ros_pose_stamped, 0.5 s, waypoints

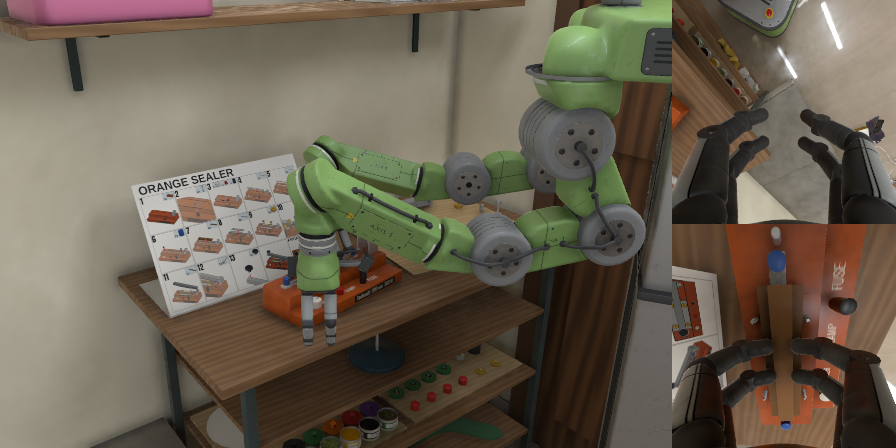R 573 -3 77, 0 0 -100, -92 38 0, 15, tips 18 -17 130, 18 15 130, -18 15 130, -18 -16 130. L 423 360 144, 0 0 -100, -43 90 0, 35, tips 18 25 147, 18 -25 147, -18 -25 147, -18 25 147. Base. Camera 31 1192 716, 37 -85 -38, -92 -39 -1
right_pose: {position: {x: 0.5729, y: -0.0026, z: 0.0773}, orientation: {x: -0.556, y: 0.831, z: 0.000, w: 0.002}}
right_gripper: {position: 0.0154}
right_thumb: {thumb_x: 0.0182, thumb_y: -0.0168, thumb_z: 0.1297}
right_index: {index_x: 0.0184, index_y: 0.0146, index_z: 0.1300}
right_middle: {middle_x: -0.0184, middle_y: 0.0151, middle_z: 0.1300}
right_ring: {ring_x: -0.0184, ring_y: -0.0163, ring_z: 0.1304}
left_pose: {position: {x: 0.4228, y: 0.3604, z: 0.1438}, orientation: {x: 0.219, y: -0.976, z: -0.001, w: 0.000}}
left_gripper: {position: 0.0346}
left_thumb: {thumb_x: 0.0184, thumb_y: 0.0254, thumb_z: 0.1466}
left_index: {index_x: 0.0184, index_y: -0.0252, index_z: 0.1468}
left_middle: {middle_x: -0.0184, middle_y: -0.0252, middle_z: 0.1468}
left_ring: {ring_x: -0.0184, ring_y: 0.0253, ring_z: 0.1468}
base: {forward: 0.0000, left: 0.0000, turn_left: 0.000}

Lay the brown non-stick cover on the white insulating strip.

right_pose: {position: {x: 0.5729, y: -0.0026, z: 0.0673}, orientation: {x: -0.553, y: 0.833, z: -0.002, w: -0.001}}
right_gripper: {position: 0.0005}
right_thumb: {thumb_x: 0.0183, thumb_y: -0.0112, thumb_z: 0.1266}
right_index: {index_x: 0.0184, index_y: 0.0047, index_z: 0.1256}
right_middle: {middle_x: -0.0184, middle_y: 0.0042, middle_z: 0.1238}
right_ring: {ring_x: -0.0184, ring_y: -0.0038, ring_z: 0.1241}
left_pose: {position: {x: 0.4230, y: 0.3597, z: 0.1439}, orientation: {x: 0.219, y: -0.976, z: 0.002, w: 0.002}}
left_gripper: {position: 0.0359}
left_thumb: {thumb_x: 0.0184, thumb_y: 0.0260, thumb_z: 0.1467}
left_index: {index_x: 0.0184, index_y: -0.0254, index_z: 0.1470}
left_middle: {middle_x: -0.0184, middle_y: -0.0254, middle_z: 0.1470}
left_ring: {ring_x: -0.0184, ring_y: 0.0255, ring_z: 0.1470}
base: {forward: 0.0001, left: 0.0002, turn_left: 0.000}
